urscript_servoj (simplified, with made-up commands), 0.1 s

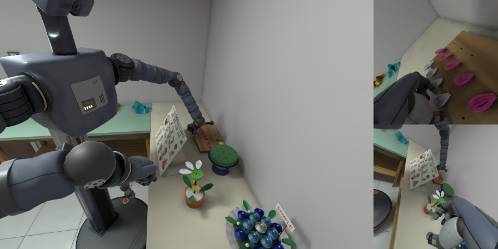R joints 86 62 -85 112 115 -65 -46, 441 -179 404, 0 0 -100, 0 100 0, 17, tips 15 24 124, 16 69 125, 6 43 74, -10 40 66, -21 39 60. L joints 59 58 -119 62 72 -66 145, 338 602 42, -9 -2 -100, 56 -82 -4, 22, tips 15 -21 124, 15 -72 125, 7 -43 74, -10 -40 66, -22 -40 59. Torso joints 874. Base. Camera 664 -408 802, -30 79 -53, 92 38 5
right: servoj([1.5057, 1.0901, -1.4788, 1.9600, 2.0051, -1.1301, -0.7962])
right: rq_move(210)
right: set_thumb([0.015, 0.024, 0.124])
right: set_index([0.016, 0.069, 0.125])
right: set_middle([0.006, 0.043, 0.074])
right: set_ring([-0.010, 0.040, 0.066])
right: set_little([-0.021, 0.039, 0.060])
left: servoj([1.0269, 1.0185, -2.0694, 1.0908, 1.2641, -1.1535, 2.5348])
left: rq_move(198)
left: set_thumb([0.015, -0.021, 0.124])
left: set_index([0.015, -0.072, 0.125])
left: set_middle([0.007, -0.043, 0.074])
left: set_ring([-0.010, -0.040, 0.066])
left: set_little([-0.022, -0.040, 0.059])
set_torso([0.874])
set_base([0.000, 0.000, 0.0000])

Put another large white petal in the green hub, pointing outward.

right: servoj([1.5055, 1.0893, -1.4790, 1.9589, 2.0051, -1.1303, -0.7964])
right: rq_move(209)
right: set_index([0.015, 0.069, 0.125])
right: set_middle([0.006, 0.044, 0.074])
left: servoj([1.0138, 1.0075, -2.0666, 1.0712, 1.2682, -1.1438, 2.5319])
left: rq_move(197)
left: set_thumb([0.015, -0.022, 0.124])
left: set_little([-0.021, -0.040, 0.058])
set_base([0.000, 0.000, 0.0003])
